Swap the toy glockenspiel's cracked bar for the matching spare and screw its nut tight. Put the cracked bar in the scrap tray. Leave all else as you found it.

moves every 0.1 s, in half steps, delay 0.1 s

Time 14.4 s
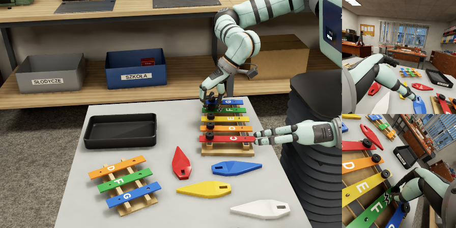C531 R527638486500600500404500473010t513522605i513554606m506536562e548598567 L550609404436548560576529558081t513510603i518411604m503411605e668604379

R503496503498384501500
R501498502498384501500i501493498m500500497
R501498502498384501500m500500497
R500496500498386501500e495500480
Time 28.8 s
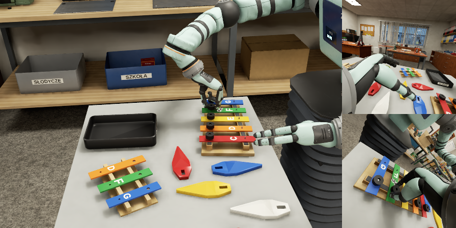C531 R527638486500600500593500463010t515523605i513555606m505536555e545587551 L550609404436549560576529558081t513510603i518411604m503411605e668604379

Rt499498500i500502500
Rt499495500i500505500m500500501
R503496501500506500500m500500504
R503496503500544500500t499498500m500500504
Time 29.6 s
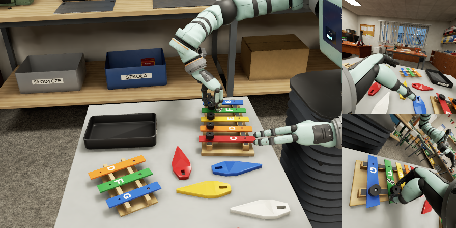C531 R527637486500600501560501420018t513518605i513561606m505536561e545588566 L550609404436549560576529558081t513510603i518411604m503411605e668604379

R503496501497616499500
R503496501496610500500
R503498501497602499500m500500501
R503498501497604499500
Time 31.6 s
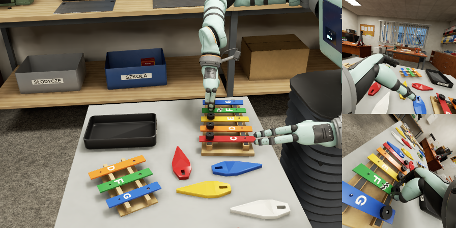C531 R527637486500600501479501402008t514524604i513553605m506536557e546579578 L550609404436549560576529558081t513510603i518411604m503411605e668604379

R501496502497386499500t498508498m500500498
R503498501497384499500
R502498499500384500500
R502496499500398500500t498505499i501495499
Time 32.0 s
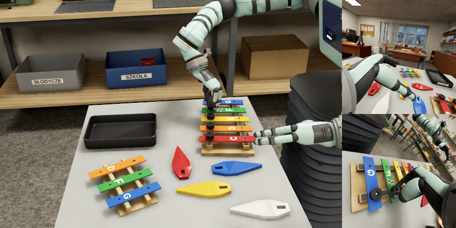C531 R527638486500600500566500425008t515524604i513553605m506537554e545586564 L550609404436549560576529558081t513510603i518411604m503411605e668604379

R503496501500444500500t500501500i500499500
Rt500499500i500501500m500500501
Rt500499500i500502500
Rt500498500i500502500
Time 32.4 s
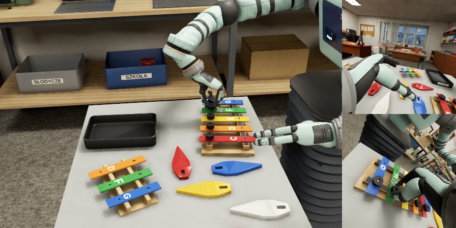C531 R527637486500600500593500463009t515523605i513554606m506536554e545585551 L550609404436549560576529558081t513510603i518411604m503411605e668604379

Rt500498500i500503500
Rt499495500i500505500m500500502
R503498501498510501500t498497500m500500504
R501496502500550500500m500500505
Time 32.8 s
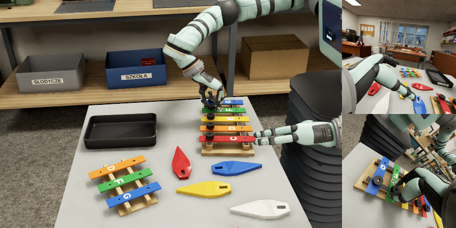C531 R527637486500600500593500463014t515520605i513558605m506536555e545585551 L550609404436549560576529558081t513510603i518411604m503411605e668604379

R501496502500590500500m500500505e501502583
R502496504498606501500
R502496504497610499500
R501496502497612499500
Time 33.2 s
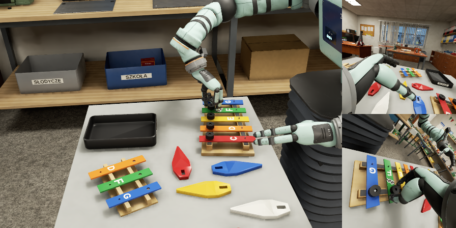C531 R527637486499600501558501419017t513518605i513561606m506536561e545585566 L550609404436549560576529558081t513510603i518411604m503411605e668604379

R501498502498612501500
R501496502497606499500m499500501
R503496501497598499500
R503498501497600499500
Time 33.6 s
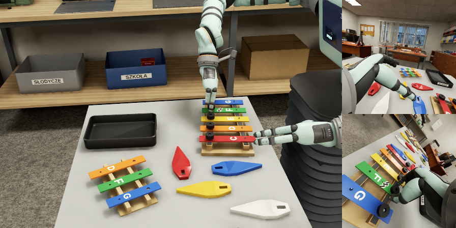C531 R527637486499600501488501401017t513518605i513561606m506536562e546576578 L550609404436548560576529558081t513510603i518411604m503411605e668604379

R501496502498608501500
R499496503498612501500
R498496501499610503500t500503500i500498500
R500496500501574502500t500506500i500494500
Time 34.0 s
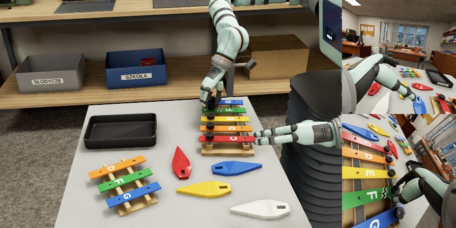C531 R527637486501600499415501447017t513518605i513561606m505536562e544577572 L550609404436549560576529558081t513510603i518411604m503411605e668604379

R501496502501528502500
R502496504t499505500i500494500
R502496504502496499500t500501500i500496500
R501498502502460499500t500505499i500496499m500500499e504500527
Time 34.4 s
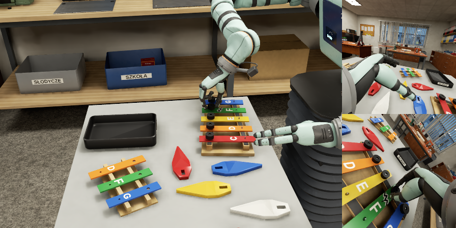C531 R527637486500600499403499477011t513522605i513555606m505536562e543576565 L550609404436549560576529558081t513510603i518411604m503411605e668604379

R503500501500418500500t500509497i501493497m500500497
R503500503500394500500
R502498504500388500500t500510498i501491498m500500497
R501496502498394501500t500509498m500500497
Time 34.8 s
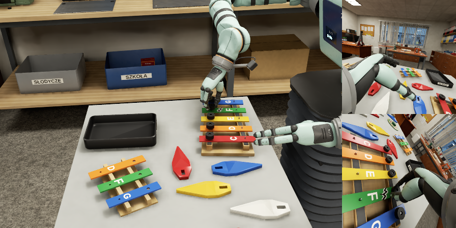C531 R527638486501600501420501440008t513524604i513553605m505536561e545577574 L550609404436548560576529558081t513510603i518411604m503411605e668604379

R498496501496402502500
R498496501498404501500m500500497e500538496
R498498501500398500500
R501498502499390498500
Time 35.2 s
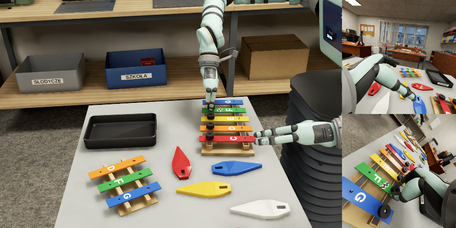C531 R527637486499600501495501400008t514524605i513553606m505536557e546578577 L550609404436548560576529558081t513510603i518411604m503411605e668604379

R503496501497388499500m500500498
R503498501497388499500
R503496501499388498500
R503494501500408500500m500501498
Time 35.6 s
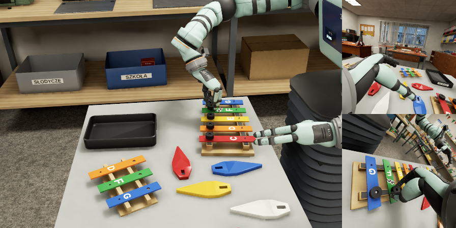C531 R527637486500600500570500429008t514524605i513553606m505537554e544586563 L550609404436549560576529558081t513510603i518411604m503411605e668604379

R502492499500452500500
R503488501
R503488501e504506494
R503490501e503510497
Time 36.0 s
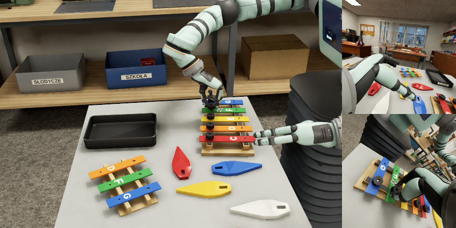C531 R527636486500600500593500464009t514524605i513553606m505537553e544585551 L550609404436549560576529558081t513510603i518411604m503411605e668604379

Re501504497
hold
hold
R501484502
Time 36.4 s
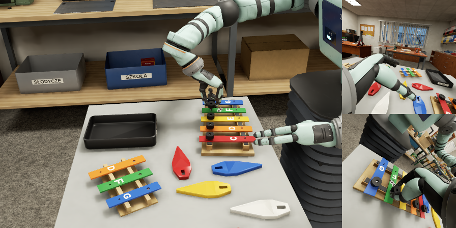C531 R527635486500600500593500464009t513524605i513553606m505537553e545586551 L550609404436549560576529558081t513510603i518411604m503411605e668604379

R501472502t500512497i502488496
R503478503i502487496
Rt500513496
hold
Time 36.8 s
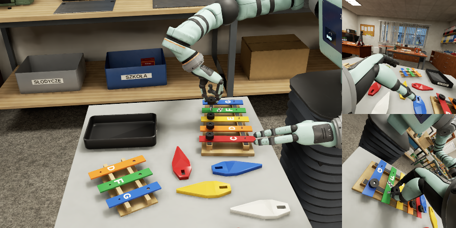C531 R527632486500600500593500464008t513524605i513553605m505537553e544584551 L550609404436549560576529558081t513510603i518411604m503411605e668604379

R501498502
hold
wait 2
Li499500500m500506500
Li498500500m500528495
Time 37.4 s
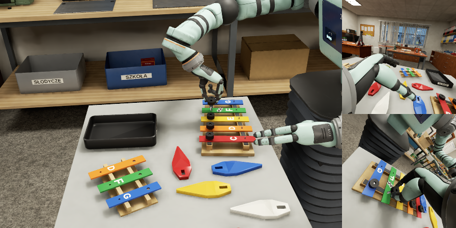C531 R527632486500600500593500464008t512524604i513553606m505537553e544584551 L550609404436549560576529558081t513510603i518411604m503411605e668604379

Rt502512497 Li496500500m501547477
Li496500500m502543464
Lm503523467
Lm501507481
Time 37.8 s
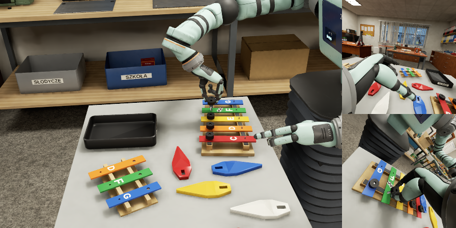C531 R527632486500600500593500464008t512524605i513553606m505537553e544584551 L550609404436549560576529558064t513510603i514411604m504456584e668604379

Lm500502493
Lm500501495
R502494504498500501500 Lt500498501i500503501
R497482503495504503500 Lt500492501i500508501
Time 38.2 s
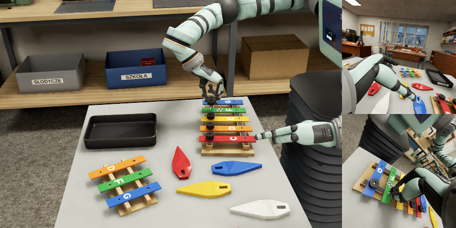C531 R527632486500600500593500464008t513524605i513553606m505537553e544584551 L550609404436549560576529558060t513511603i513412604m505464565e668604379

R487472506491512504500 Lt500488501i500512501
R459478512476532511500 Lt500488501i500510500
R430492521462550518500
R409498537457556526500 Lt500495499i500506499
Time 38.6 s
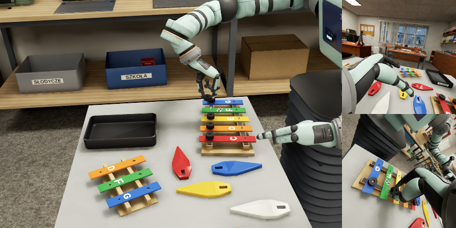C531 R522628486495599491588500453008t513524605i513553606m505537553e544584558 L550609404436548560576529558043t513500606i513425606m505464562e668604379

R400498550460554534500 Lt500497498i500510499
R406498559470548536500 Lt500493499
R421496558478542534500e526524565 Lt500491500
R444496546485530525500e519514546 Lt500495500i500506500
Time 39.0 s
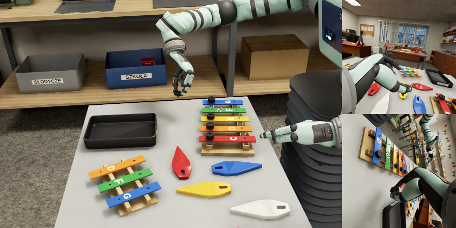C531 R503628493470591472566498425008t513524605i513553606m505537553e548593576 L550609404436549560576529558033t513494605i513433605m505464562e668604379

R466496531490518516500 Lt501480497i502522495m500500498
R483498516495508509500 Lt500498500i500499501m500499500
Lt499501500i499493501
Lt499506501m500500501
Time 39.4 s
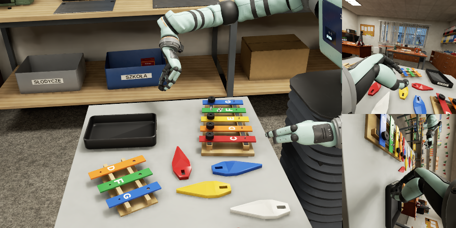C531 R491628502451582471551500414008t513524605i513553606m505537553e551595584 L550609404436549560576529558012t513480604i514448603m505464561e668604379

hold
hold
hold
L503494503
hold
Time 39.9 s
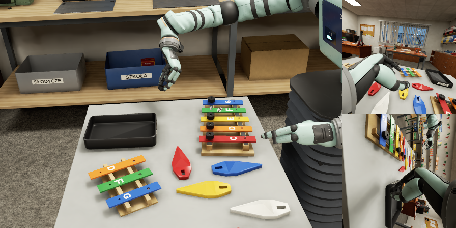C531 R491628502450582471550500414008t513524605i513553606m505537553e551595584 L550609404436549560576529558023t512485605i513436605m505464562e668604379

L503494503
hold
hold
hold
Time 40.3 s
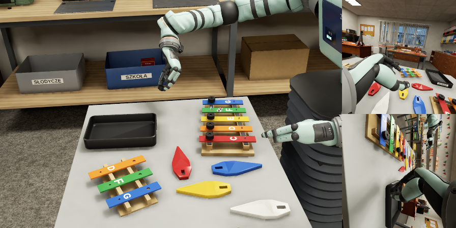C531 R491628502450582471551500414008t513524605i513553606m505537553e551595584 L551608404436549560576529558023t512485605i513436605m505464562e669604379

Le495520509
Le496544520
Le490554527
L501498511495506498500e485532511
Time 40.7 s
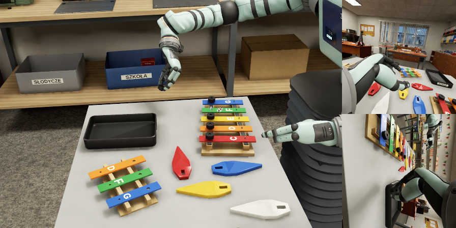C531 R491628502450582471551500414008t513524605i513553606m505537553e551595584 L551608404436548560576529558023t512485605i513436605m505464562e668608381

L498502525485516496500
L495506546472530493500
L492508570460546490500
Rt502513497 L490510584452556487500
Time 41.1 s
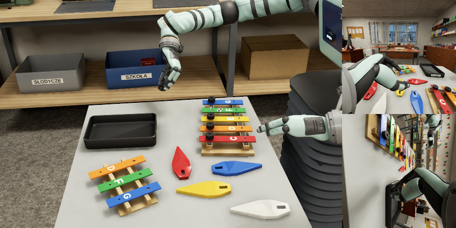C531 R491628502450582471551500414008t513524605i513553606m505537553e551595584 L550610412449560561586533540023t512485605i513436605m505464562e664607379

L489512591447558485500e392384442
L492512594447558489500e381388460
Re499502498 L495512590448556497500e380404478
L495514586448554506500e386470495
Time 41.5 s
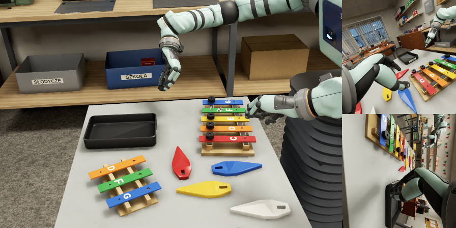C531 R491628502450582471550500414008t513524605i513553606m505537553e551595584 L548615431480586547594530486023t512485605i513436605m505464562e644583366

L496512588448558515500e389530507
L497514594449560519500e379560520
L499516597449562519500e371564535
L499516597450562525500
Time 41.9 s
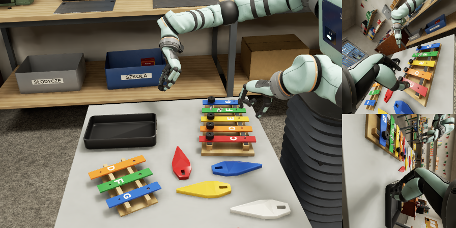C531 R491628502450582471551500414008t513524605i513553606m505537553e551595584 L547619449484597518575524438023t512485605i513436605m505464562e619585367

L500516597457560535500
R503496503 L502518596466560542500
L502518591471560546500
L501520588473558547500
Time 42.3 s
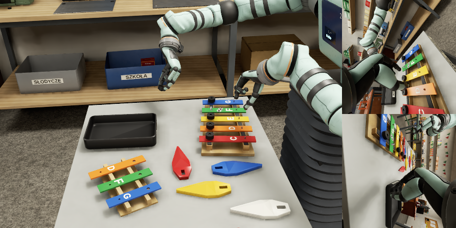C531 R491628502450582471550500414008t513524605i513553606m505537553e551595584 L546623467465594500538514409023t512485605i513436605m505464562e596598378

L495526581476554544500
L488532565480544533500
L483530534489524518500
L484522509
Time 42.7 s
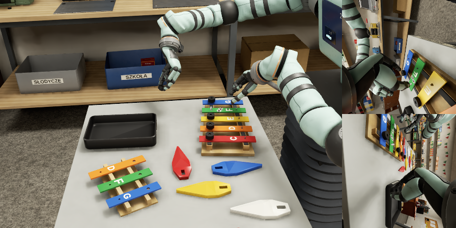C531 R491628502450582471550500414008t513524605i513553606m505537553e551595584 L542630485436577504494500400023t512485605i513436605m505464562e585607391

L493510499
L499500498
hold
hold
hold
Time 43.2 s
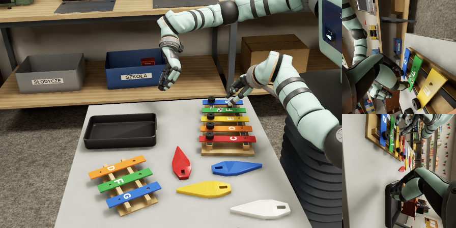C531 R491628502450582471551500414008t513524605i513553606m505537553e551595584 L540632486436576504493500400023t512485605i513436605m505464562e585609392

hold
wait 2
L494516501
L487532500t500499500i500501500
L487534501
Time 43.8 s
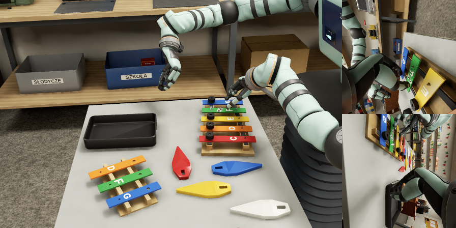C531 R491628502450582471551500414008t513524605i513553606m505537553e551595584 L539635485436577504493500400023t512485605i513436605m505464562e585610392

L494530501t500496500i500503500
L498518501t500491500i500508500
Lt500490500i500510500
L503496501502498499500t500495499i500505499
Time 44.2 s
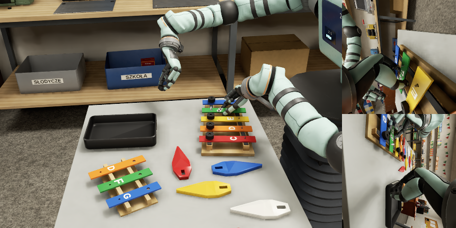C531 R491628502450582471551500414008t513524605i513553606m505537553e551595584 L537641486436577504493500400014t513480605i513441605m505464562e587613393

Lt501492498i501506498m500500498
Lt501487496i502511496m500500497
hold
Lt501486496i501511497m500500497
hold
Lm500500497
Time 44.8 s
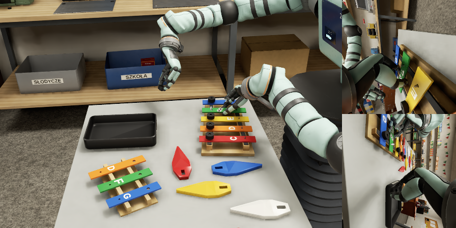C531 R491628502450582471551500414008t513524605i513553606m505537553e551595584 L537641485436577504494501400011t513477604i513445605m505464559e587613393

hold
L503494501
L503482501m500500497
L503470501
L503468501
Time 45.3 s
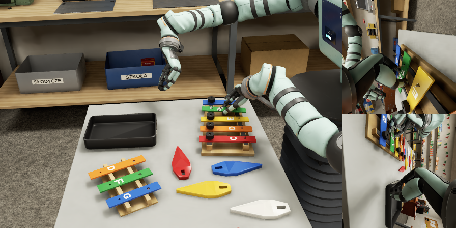C531 R491628502450582471551500414008t513524605i513553606m505537553e551595584 L537640485436577504494501400010t513477604i513445605m505464556e587612393

L503472501
L503480501i502512497m500499499
hold
hold
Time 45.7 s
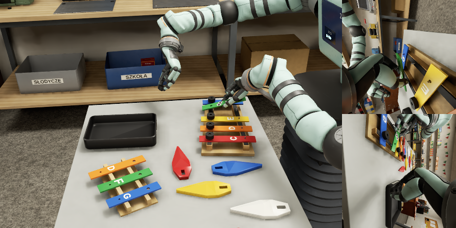C531 R491628502450582471551500414008t513524605i513553606m505537553e551595584 L537635486436577504494500400010t513477604i512444605m505463553e585609392

hold
hold
hold
Rt500512496i502487495
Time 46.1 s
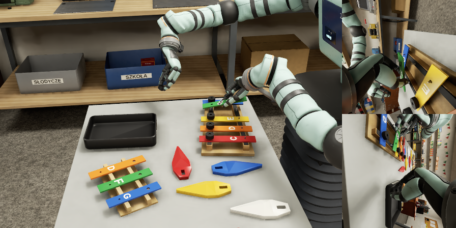C531 R491628502450582471551500414008t513524605i513553606m505537553e551595584 L537634486436577504494500400011t513477604i513444605m505463553e585609392

L502498499
hold
hold
hold
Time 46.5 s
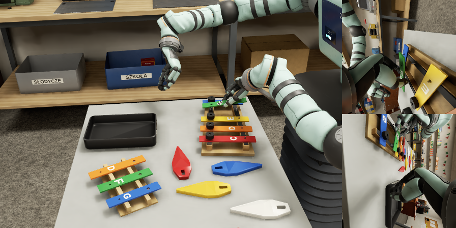C531 R491628502450582471551500414009t513524605i513552605m505537553e551595584 L537635485436577504494500400011t513477604i513444605m505463553e585609392

L497476499
L488460497
L448466488e476468500
L408478481499502498500e470466507
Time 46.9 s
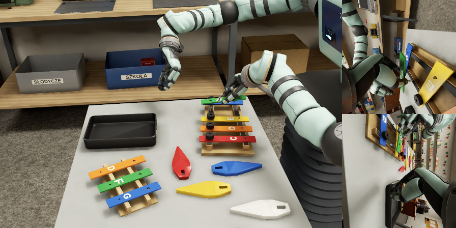C531 R491628502450582471551500414009t513523605i513552605m505537553e551595584 L536630485436577504494501400011t513477604i513444605m505463553e583606392

L385486474498502496500e465464516
L374490470498500496500e463468524
L372492471500500496500e459476536
L372492471
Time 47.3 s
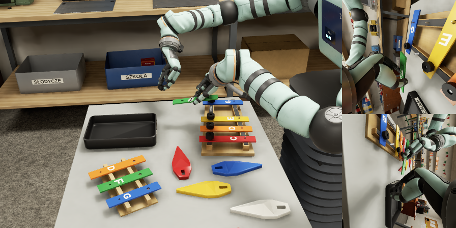C531 R491628502450582471551500414009t513523605i513552605m505537553e551595584 L512628479439579504493500400011t513477604i513444605m505463553e576599395

L372492471499500498500
L372492471498500496500
L380492474
L395494478497498499500
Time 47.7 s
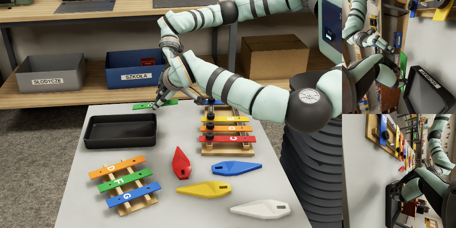C531 R491628502450582471550500414009t513523605i513552605m505537553e551595584 L483627472442581505492500400011t513477604i513444605m505463553e565594408

L426496483
L456496490498500501500
Rt502513496i502489496 L481496493
hold
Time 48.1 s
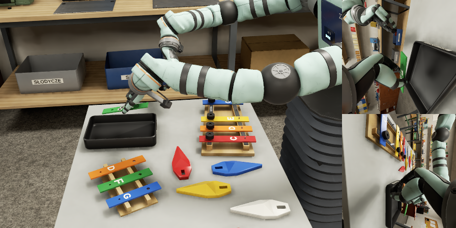C531 R491628502450582471551500414009t513523605i513552605m505537553e551595584 L464626468443582504492500400011t513477604i513444605m505463553e557588427

hold
hold
hold
hold
